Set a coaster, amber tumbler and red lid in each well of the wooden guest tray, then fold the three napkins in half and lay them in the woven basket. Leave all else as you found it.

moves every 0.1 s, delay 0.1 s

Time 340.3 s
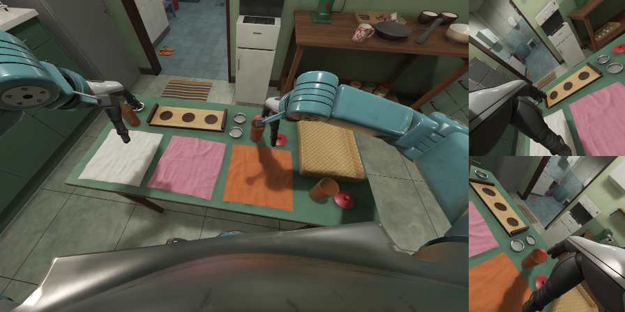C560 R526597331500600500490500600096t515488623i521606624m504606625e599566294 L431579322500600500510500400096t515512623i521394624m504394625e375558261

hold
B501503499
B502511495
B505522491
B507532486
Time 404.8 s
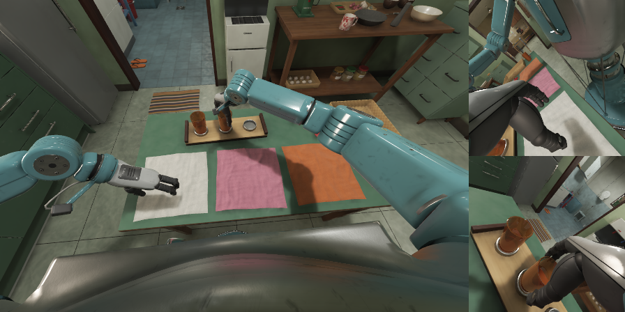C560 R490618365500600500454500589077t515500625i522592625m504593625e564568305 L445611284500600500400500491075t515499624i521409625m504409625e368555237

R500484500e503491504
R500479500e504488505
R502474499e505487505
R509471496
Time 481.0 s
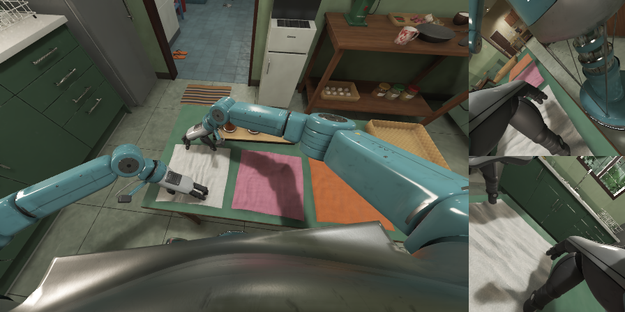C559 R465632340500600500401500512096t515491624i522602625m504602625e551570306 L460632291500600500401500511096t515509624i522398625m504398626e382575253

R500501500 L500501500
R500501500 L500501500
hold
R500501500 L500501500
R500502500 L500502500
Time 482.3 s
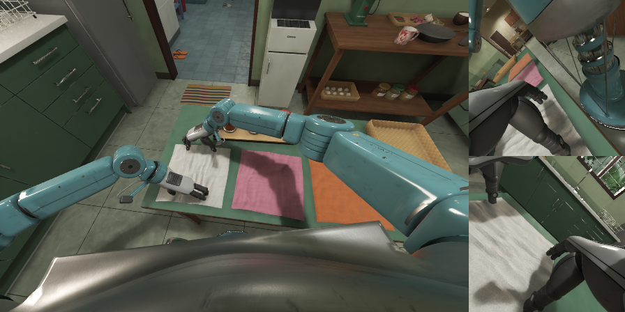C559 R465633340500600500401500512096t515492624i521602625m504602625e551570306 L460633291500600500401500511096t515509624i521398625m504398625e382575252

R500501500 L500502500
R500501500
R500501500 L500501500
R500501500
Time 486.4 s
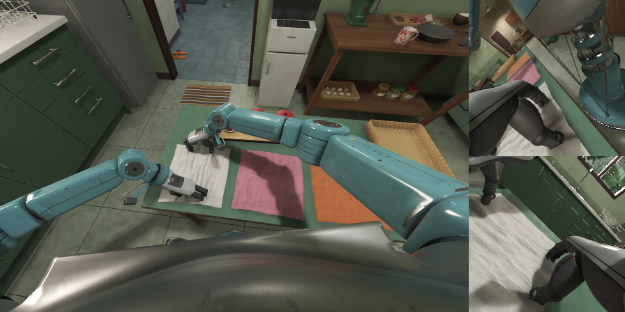C559 R465637340500600500401500512066t515509624i521585625m504594625e549572305 L460637291500600500401500511065t515492624i521413625m504411625e383577252

Rt500506500i500499500
Rt500504500 Lt500498500i500504500
R501504500m500496500
hold
Rt500507500i500498500m500495500 Lt501494500i500506500m500503500
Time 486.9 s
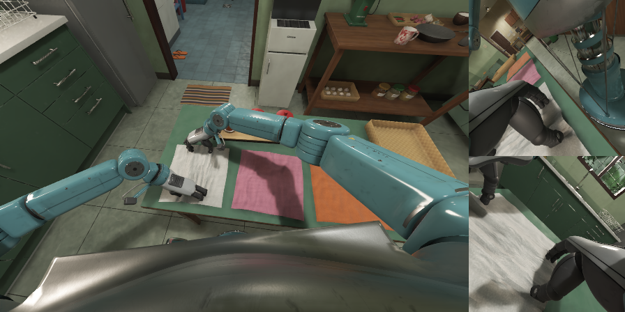C559 R465637340500600500401500512061t515512624i521584625m504592625e549572305 L460637291500600500401500511061t515490624i521414625m504415625e383577252

Rt501509499i500496500m500494500 Lt501491500i500508500
R501503500 L499502500m500503500
Rt501509499i500496500m500494500 Lt501491500i500508500m500503500
Rt500507500i500496500m500493500 Lt500492499i500508499m500503500
Rt500505500i500496500m500493500 Lt500492499m500504500
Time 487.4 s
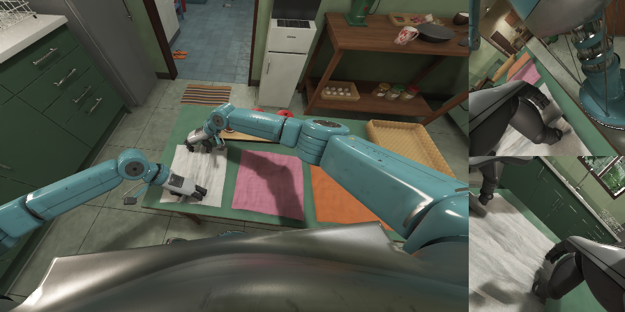C559 R465637340500600500401500511051t516519624i521580625m504589625e549572304 L460637291500600500401500511053t515486624i521418625m504418625e383577252

Rt500505500i500495500m500493500 Lt500492499i500507500m500504500
Rt500505499i500495499m500494500 Lt500493499i500506500m500504500
Rt500506499i500495499m500494500 Lt501494500i500505500m500505500
Rt500506499i500496499m500494500 Lt500495500i500506500m500504500
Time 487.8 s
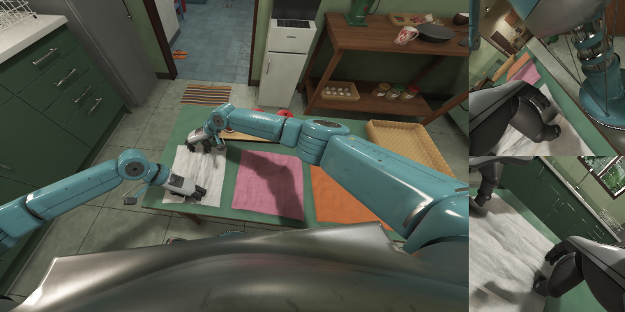C559 R465637340500600500401500512042t516523624i521576625m504584625e549572304 L460637291500600500401500511040t515478624i521424625m504422625e383577252

Lt500496500i500507500m500504500
Rt500503500i500498500m500494500 Lt500496499i500508499m500504500
Ri500498500m500494500 Lt500496499i500509499m500504500
Rt500502500i500497500 Lm500503500
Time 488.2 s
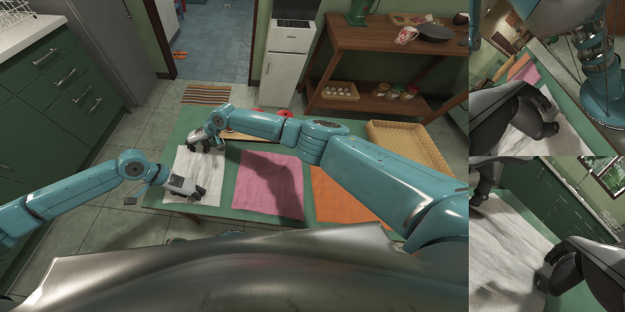C559 R465637340499600500401499511034t516528623i521572624m504582625e549572304 L461637291501600500401501511031t515473623i521427625m504427625e383577252

Rt500503500m501494500 Lt500497500i500507499m500503500
Ri500498500m501494500
Rt500503499i500498500 Lt500501501i500504500
Rt500502500i500498500m500494499
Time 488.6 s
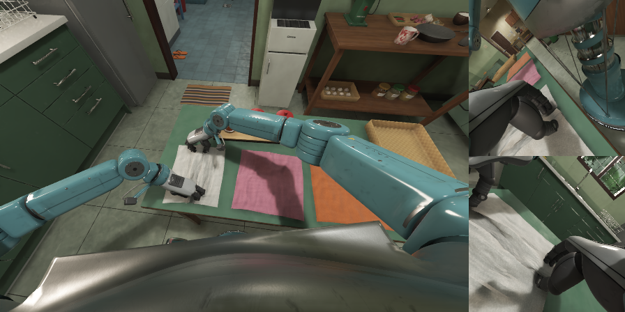C559 R465637340499600500401499511028t516531623i521569624m504579625e549572304 L460637291501600500401501511024t516470623i521431625m504431625e383577252

Rt500499500i500499500 Lt500502501
Rt499497501i500501501m500496500
Rt499496501 Lt500502500m500501500
Ri500502500
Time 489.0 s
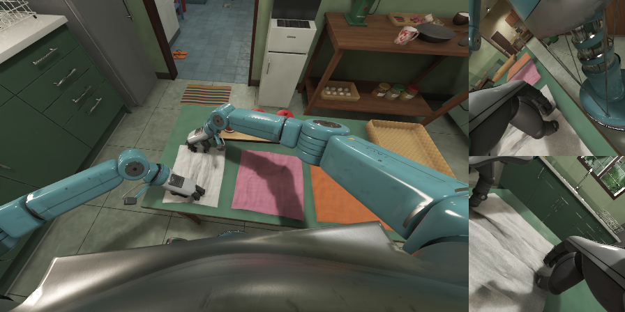C559 R465637340499600500401499511027t516531623i521569625m504576625e549572304 L461637291501600500401501511025t515471624i521432625m504431625e383577252

hold
Rt500498500i500501500 Li500502500
hold
hold
Rt500504500i500497500m500496500 Lt500495500i500505499m500502500
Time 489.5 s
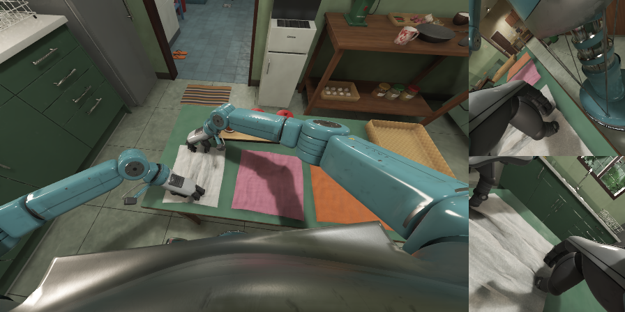C559 R465637340499600500401499511030t515529624i521570625m504576625e549572304 L461637291501600500401501511026t515473624i521432626m504432625e383577252

Rt501513497i500491498m500493499 Lt501486497i500511497m500505499
Rt502522493i500486496m500490498 Lt502478493i500517495m500507498
Rt502521493i500486496m500489498 Lt502479492i499517494m500508497
Rm500492498 Lt502485494i499511496
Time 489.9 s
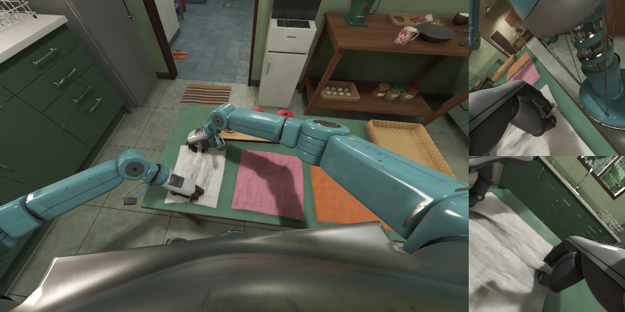C559 R465637340500600500401500511008t516542620i521561623m504570624e549572304 L460638291500600500401500511004t516459620i521443623m504437624e383577252

R502503501t501510496i500491498m500495499 Lm500505499
Rt501510496i499489497m500496499 L500501500
Rt501511496m500496500 Lt501488495i500510497m500503500
Rt501512495i499488496m500496499 Lt501487495i500511497m500504500
Rt502513494i500488496m500496499 Li500512496
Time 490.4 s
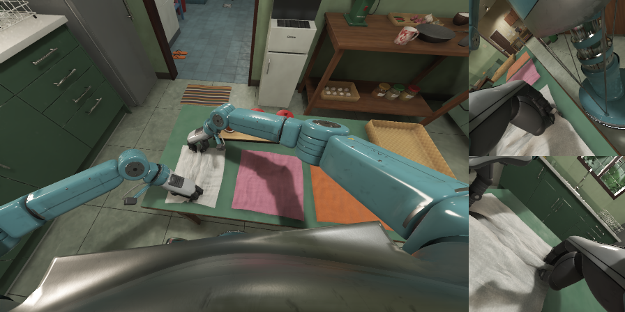C559 R465637340499600500401499511002t516544620i521560623m504563623e549572304 L460638291500600500401500511000t516457620i520443623m504442623e383577252

Ri500487496m500496499 Lt501486494i500512496m500504499
R502503500t502513494 Lt501485494i500513496m500504499
hold
Rt501514494m500496499 Lt501484494i499513495m500505499
Rt501515494i499488496 Lt501483493i499514494
R502502500i499487496 L499501500m501505498
R502501500 L499500500t502482492i499515494
R502499500t502516493i499486495m500495499 L499498500i499515494
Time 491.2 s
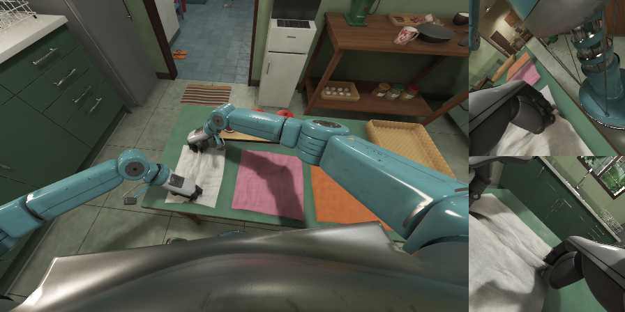C559 R465637340500600500401500512000t516545621i521559624m504561623e549572304 L460637291500600500401500511000t516458622i521444624m504444624e383577252

R502497500 L499496500m500505498
R501495500i499486495 L500494500
R500493500t502517492i499485494 L500492500
R500492501m501496498 L500491500
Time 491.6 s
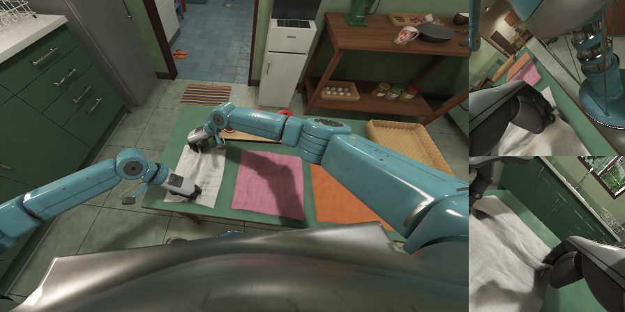C559 R465636339500600500401500512000t516545622i521559624m504559624e550572305 L460636291500600500401500511000t516457622i521443625m505445623e383576252

R500491501 L500491500i499516494
R500490500 L500491500m500504498
R500489500 L500490500t502482492
R500490500 L501490500t502481492m500505498
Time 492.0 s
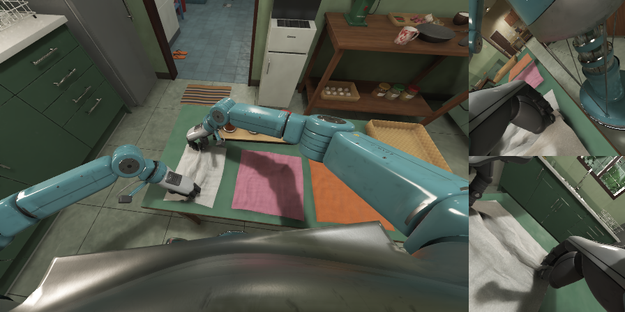C559 R465632340500600500401500512000t516545622i521559624m505559623e551570306 L460632291500600500401500511000t516458622i520444625m504446623e382575252

R500491499 L501490500
R500494500 L500493500i501516493
R500497500 Li501517493
Lt502480491
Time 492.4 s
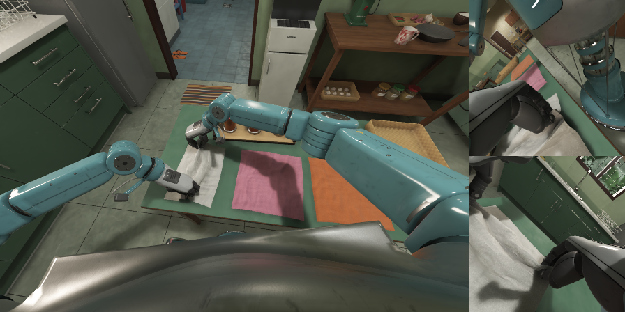C559 R465628340500600500401500512000t516545622i521559624m505559623e552569307 L460628291500600500401500511000t516457622i520444625m504446623e381574253

Lm500505498
hold
hold
R500498500 L500498500
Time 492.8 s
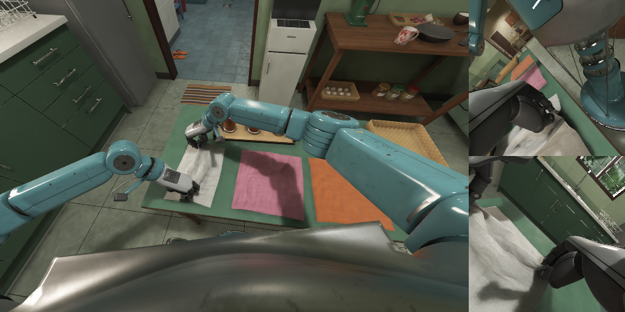C559 R465628340500600500401500512000t516545622i521559624m505559623e552569307 L460628291500600500401500511000t515456622i523445625m504446624e381573253

R500495500 L500495500
R500491500 L500491500
R500488500 L500488500
R500485500 L500485501
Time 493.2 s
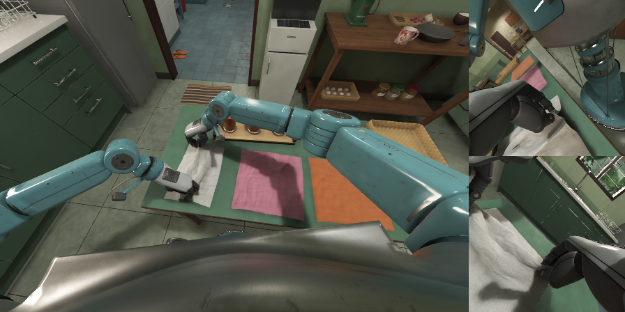C559 R465626340500600500401500512000t516545622i521559624m505559623e552568307 L460626291500600500401500511000t515456622i523445625m504446624e381573253

R500483500 L500484500
R500482500 L500483500
R500482500 L500482500
R500482500 L500481500
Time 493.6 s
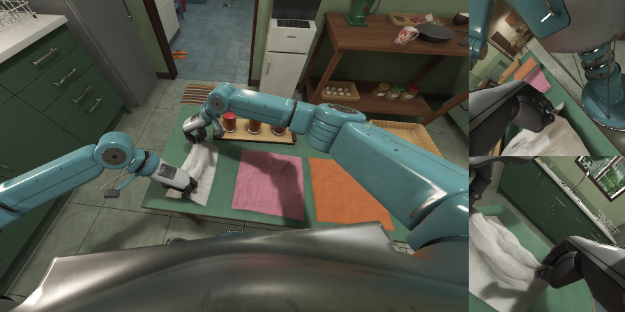C559 R465619340500600500401500512000t516545622i521559624m505559623e554565309 L460619291500600500401500511000t515456622i523445625m504446624e380571254

R500482500 L500481500
R500481500e502488505 L500482500
R500482500 L500483500
R500483500 L500483500
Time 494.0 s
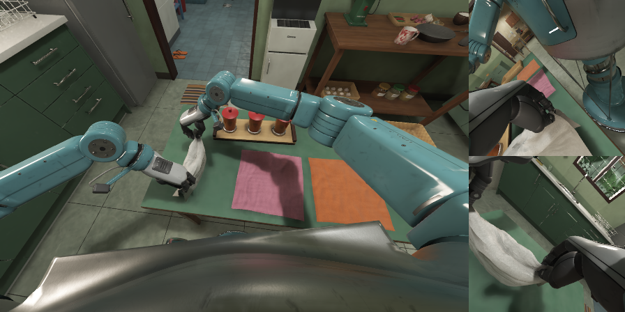C559 R465611339500600500401500512000t516545622i521559624m505559623e555561310 L460611291500600500401500511000t515456622i523445625m504446624e379568256

R499485500 L500484500
R499486500 L500486500
R500488500 L500488500
R500491500 L500491500
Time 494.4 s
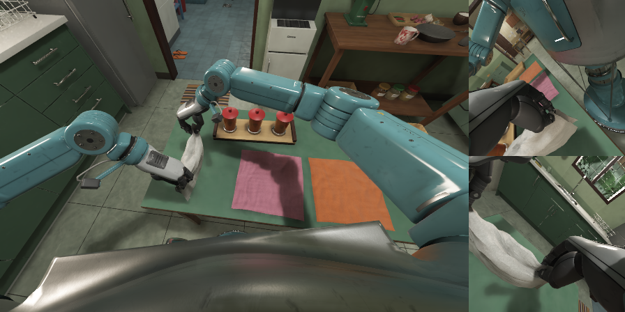C559 R465605340500600500401500512000t516545622i521559624m505559623e555558312 L460604291500600500401500511000t515456622i523445625m504446624e378566257

R500494500 L500494500
R500496500 L500497500
hold
hold
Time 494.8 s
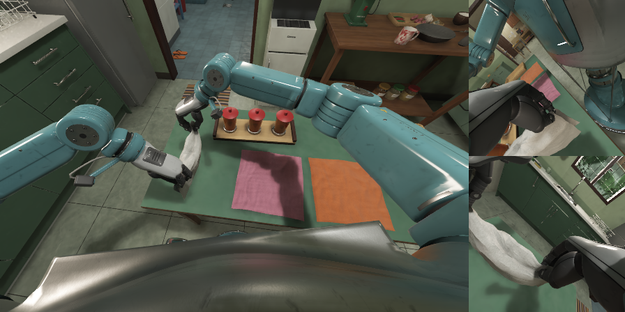C559 R465602340500600500401500512000t516545622i521559624m505559623e555556312 L460601291500600500401500511000t515456622i523445625m504446624e378565258

hold
hold
hold
hold
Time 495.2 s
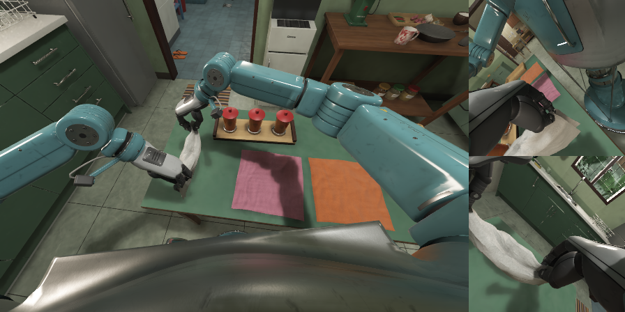C559 R465602340500600500401500512000t516545622i521559624m505559623e555556312 L460601291500600500401500511000t515456622i523445625m504446624e378565258

hold
hold
hold
hold
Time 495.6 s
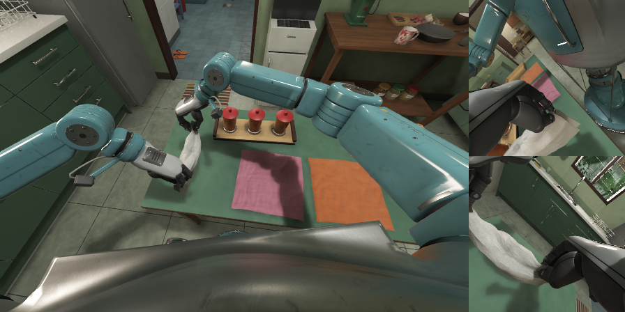C559 R465602340500600500401500512000t516545622i521559624m505559623e555556312 L460601291500600500401500511000t515456622i523445625m504446624e378565258

hold
hold
hold
hold
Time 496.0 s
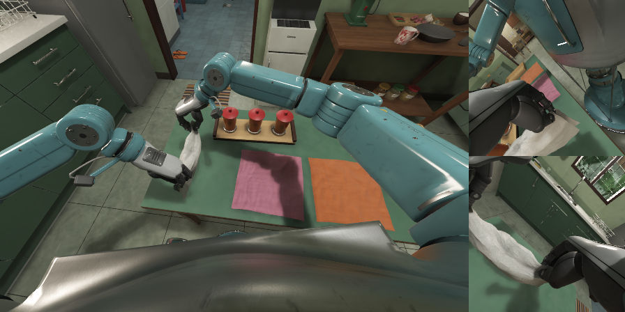C559 R465602340500600500401500512000t516545622i521559624m505559623e555556312 L460601291500600500401500511000t515456622i523445625m504446624e378565258

hold
B499497500
B498491500
B497484499
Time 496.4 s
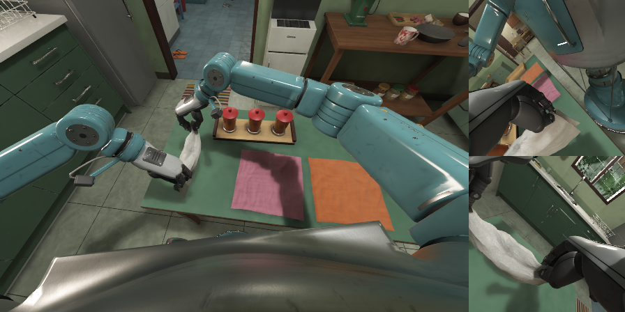C559 R466602340500600500401500512000t516545622i521559624m505559623e556556312 L461602291500600500401500511000t515456622i523445625m504446624e379565258

B495477499
B493470499
B492463499
B491457499
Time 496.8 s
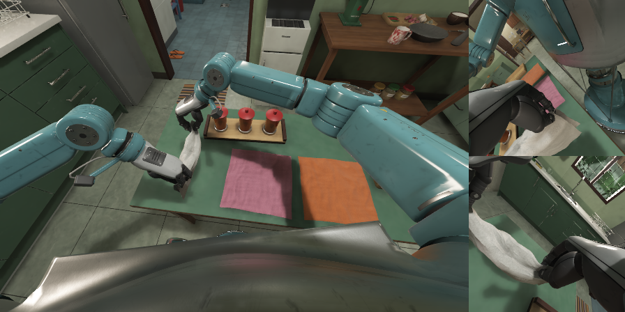C559 R465608337500600500401500512000t516545622i521559624m505559623e554563310 L460608289500600500401500512000t515456622i523445625m504446624e376571256

B490452499
B489448499
B488444499
B487439499
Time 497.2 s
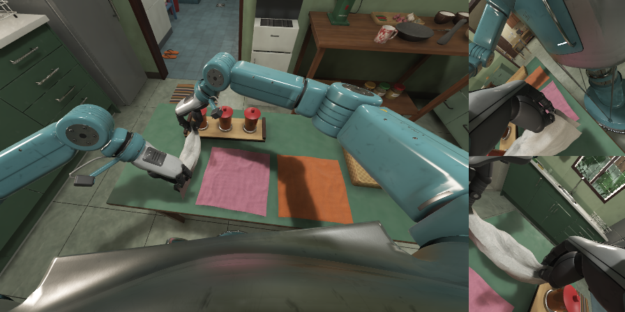C559 R466604340500600500401500512000t516545622i521559624m505559623e556558312 L460604291500600500401500511000t515456622i523445625m504446624e379567258

B486436499
B485434498
B485433498
B485432498
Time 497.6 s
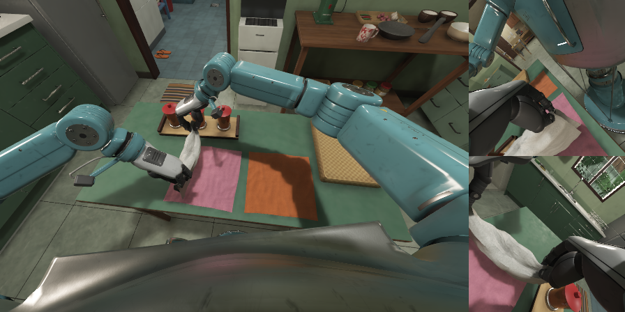C559 R469604338500600500401500512000t516545622i521559624m505559623e555558311 L463603290500600500401500512000t515456622i523445625m504446624e378567258

B485432499
B485432499
B486434499
B486436498
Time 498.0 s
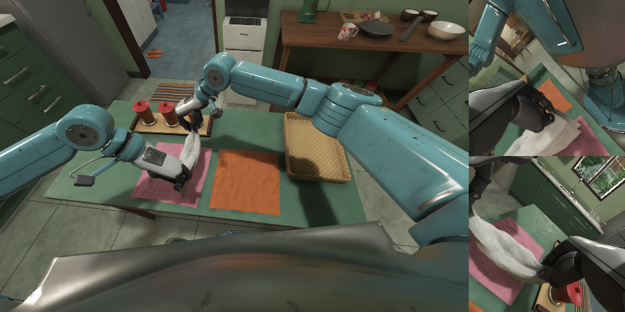C559 R468602339500600500401500511000t516545622i521559624m505559623e558557313 L463602291500600500401500510000t515456622i523445625m504446624e382565257

B487439498
B488443499
B489447499
B489452499
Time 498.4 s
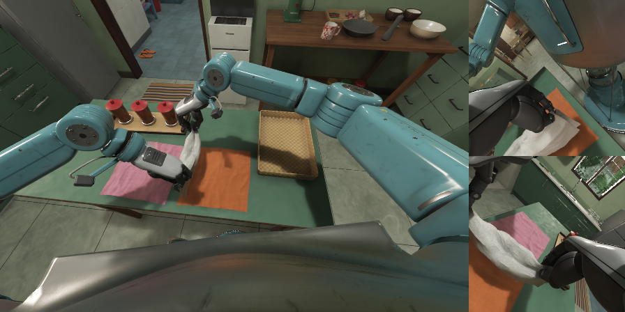C558 R468605339500600500401500512000t516545622i521559624m505559623e557560311 L462605290500600500401500512000t515456622i523445625m504446624e380568258

B490457499
B492463499
B494470499
B495477499
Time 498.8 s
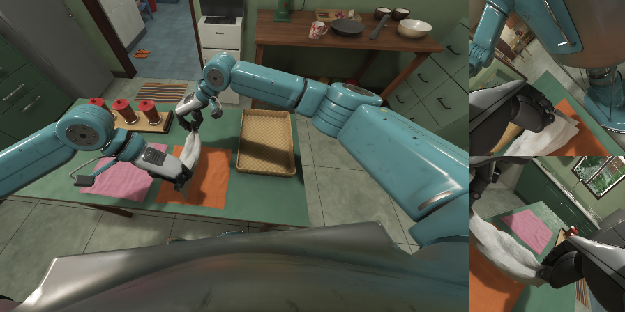C559 R467608340500600500401500512000t516545622i521559624m505559623e555563312 L462608291500600500401500512000t515456622i523445625m504446624e378571259

B496483500
B498490500
hold
hold
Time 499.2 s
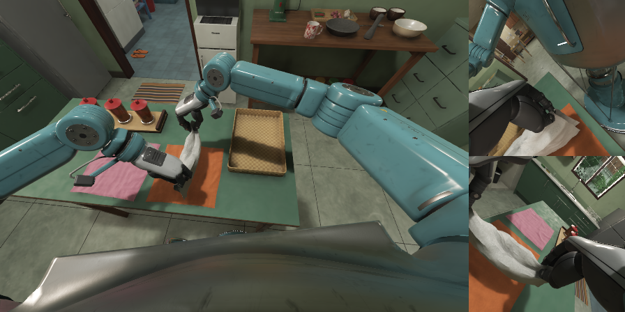C560 R469602339500600500401500511000t516545622i521559624m505559623e559557312 L464602291500600500401500511000t515456622i523445625m504446624e382565258

hold
hold
hold
hold
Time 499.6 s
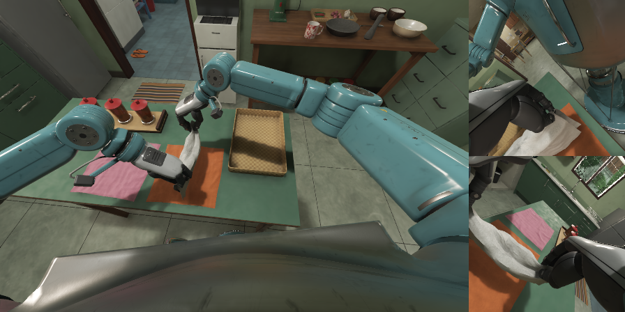C559 R470602339500600500401500513000t516545622i521559624m505559623e559556311 L464601291500600500401500512000t515456622i523445625m504446624e382565259

hold
hold
hold
hold
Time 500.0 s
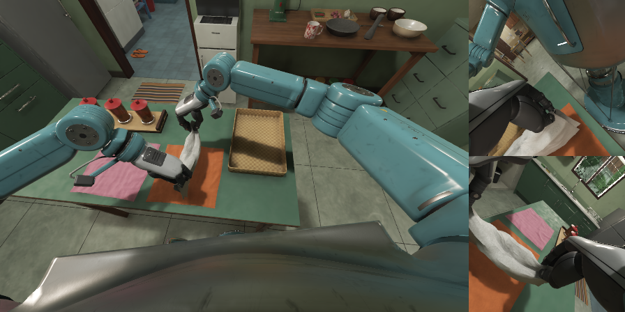C559 R469602339500600500401500513000t516545622i521559624m505559623e559556311 L464601291500600500401500512000t515456622i523445625m504446624e382565259

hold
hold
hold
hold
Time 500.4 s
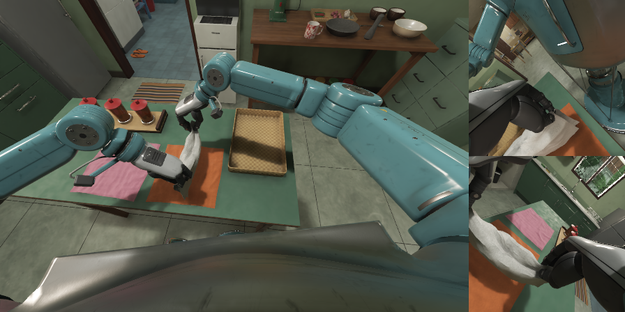C560 R469602339500600500401500511000t516545622i521559624m505559623e559557312 L464602291500600500401500511000t515456622i523445625m504446624e383565257

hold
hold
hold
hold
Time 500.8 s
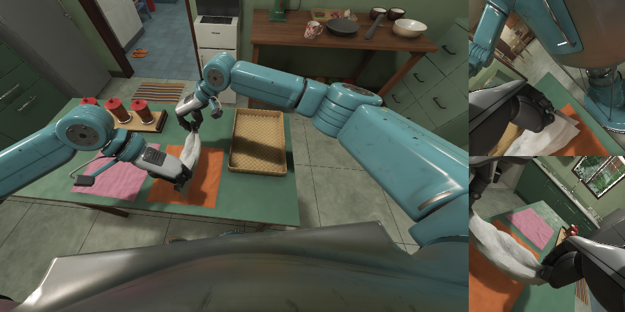C560 R469602339500600500401500511000t516545622i521559624m505559623e559557312 L464602291500600500401500511000t515456622i523445625m504446624e383565257

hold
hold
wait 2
R501500501 L501500501
R502500503501500500500 L502500503
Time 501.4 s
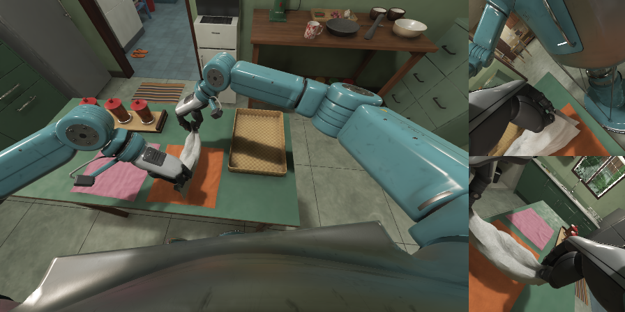C559 R469602339500600500401500513000t516545622i521559624m505559623e559556311 L464601291500600500401500512000t515456622i523445625m504446624e382565259

R504500506502500500500 L504500506
R506500509 L506500509
R508500513501500500500 L508500513
R510501516501500500500 L510501516
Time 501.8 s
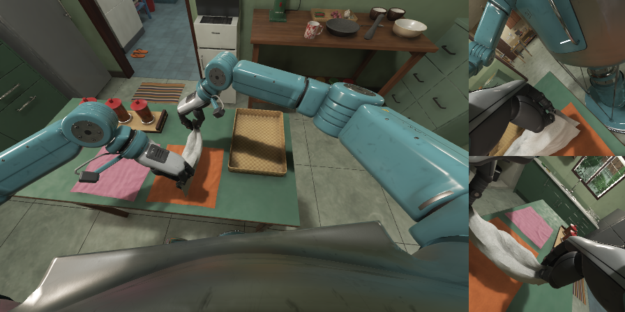C559 R471602341500600502401500512000t516545622i521559624m505559623e560556311 L465601293500600500401500512000t515456622i523445625m504446624e384566261

R512501519502500501500 L513501519500500501500
R514501520502500502500 L514500521501500502500
R515501522502500502500 L515500522501500503500
R515501523502500502500 L515501522
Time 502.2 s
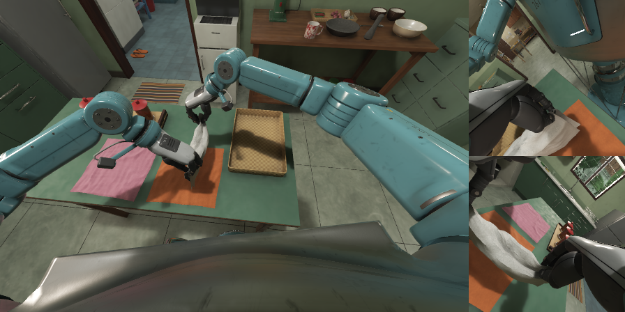C559 R476602349499600504401498512000t516545622i521559624m505559623e562556311 L470602301498600500401498512000t515456622i523445625m504446624e390568269

R515500522502500502500 L515501522500500502500
R515501522501500502500 L514500522501500503500
R515501522502500503500 L515500522501500503500
R514501522502500503500 L515501523500500502500
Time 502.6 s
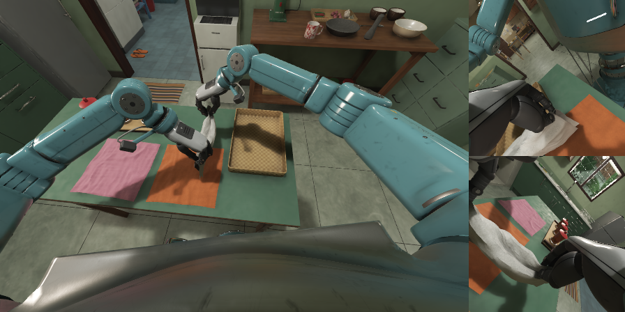C559 R482602359496600506401495512000t516545622i521559624m505559623e564557311 L477602310495600500401494513000t515456622i523445625m504446624e399568278

R515501522502500502500 L515501523500500502500
R515501521502500502500 L515501521501500503500
R517501520502500502500 L517501520501500503500
R519503518502500502500 L520503518501500502500
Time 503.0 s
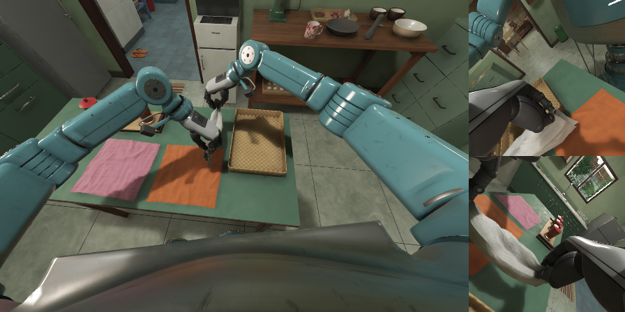C559 R489603368492599509401491512000t516545622i521559624m505559623e564557311 L483602320491600501401491513000t515456622i523445625m504446624e408567285

R521505514502500502500 L522504515501499502500
R523506511501500502500 L523505511501499503500
R525507506501500503500 L524506506501500503500
R526508503501500503500 L525508502
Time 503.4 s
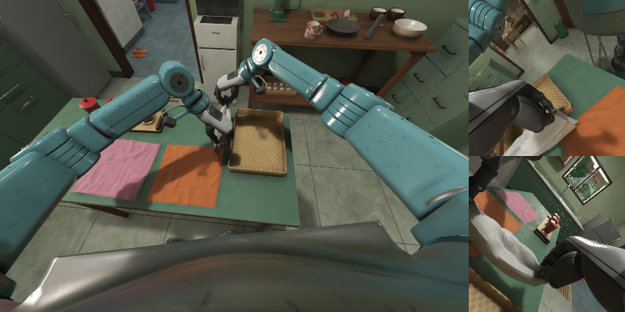C559 R497604375489599511401488511000t516545622i521559624m505559623e566558311 L492604326487599501402487512000t515456622i523445625m504446624e419566291

R526510501501499502500e520506496 L526510501500500502500
R524510500500499502500e518505496 L525511500500500503500
R524512499500500503500e517508494 L524512499501500503500
R524513498500500503500e516509493 L524512498501500502500
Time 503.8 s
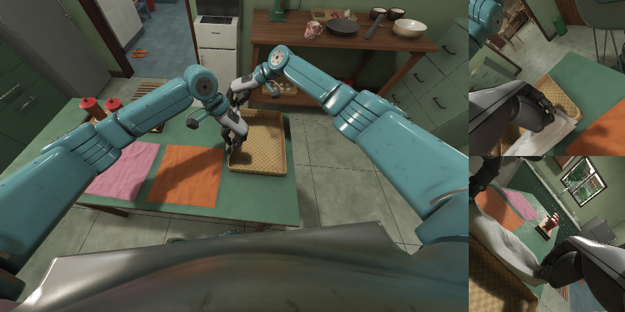C559 R507608376485598512402484510000t516545622i521559624m505559623e574561309 L501608327484599501402483512000t515456622i523445625m504446624e429567294

R524513498500500502500e515508493 L523513498501500502500
R522513498500500502500 L523514498500500502500m501506497
R520512499 L520512499
R518510499 L518510498
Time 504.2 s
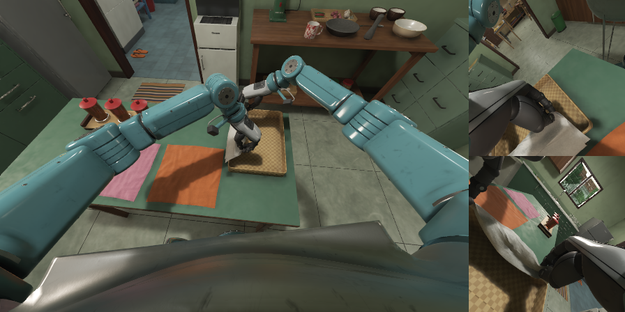C560 R517615375481597512402480509000t516545622i521559624m505559623e581565307 L512614327479598502403479511000t515456622i523445625m504446624e439568295

R514509498 L514509498
R511507499 L511507499
R508505500 L507504500
R504503500 L504502500
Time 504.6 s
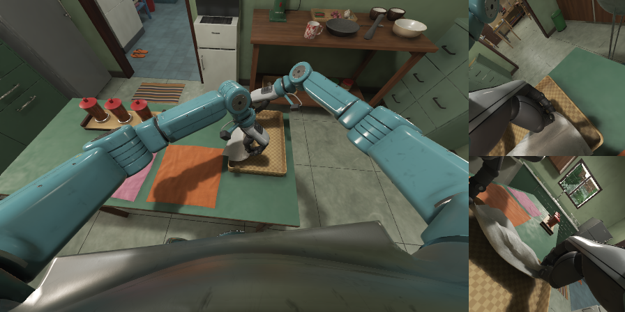C560 R524618375481597512403480509000t516545622i521559624m505559623e584567306 L519618326479598501403479511000t515456622i523445625m504446624e445569294

L502501500
R500500500
hold
hold
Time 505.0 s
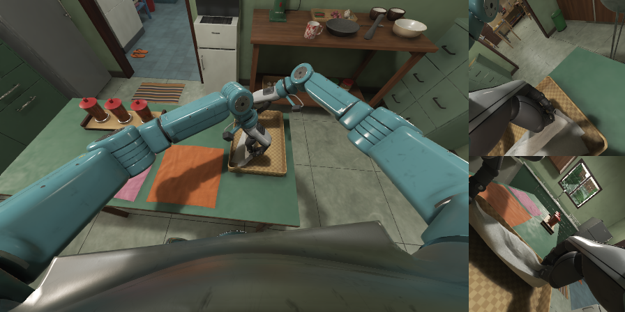C559 R525618374481597512403480511000t516545622i521559624m505559623e584567304 L520618326479598502403479512000t515456622i523445625m504446624e446569294

R502501500 L502501500e500496502
R505504499 L505503499e502494503
R509507499 L509507499e506494503
R513510499 L513510499e510494503
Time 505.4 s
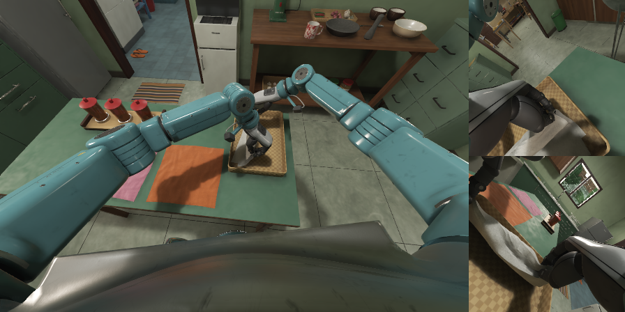C559 R526619374481597512403480510000t516545622i521559624m505559623e584567304 L521619326479598502403479512000t515456622i523445625m504446624e446567295

R515511499 L514511499e512493503
R515512498 L514512498e513493502
R514512498 L513512498e514494501
R513513499500500501500 L513512498500500501500
